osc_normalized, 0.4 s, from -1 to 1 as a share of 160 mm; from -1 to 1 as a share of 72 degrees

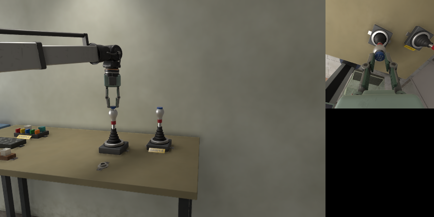R 884 -161 223, -1 1 -100, 58 -81 -1, 26. Camera 108 -690 368, 92 34 -18, 35 -94 1

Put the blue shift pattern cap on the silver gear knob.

[0.000, 0.000, -0.047, 0.000, 0.000, 0.000, 0.66]
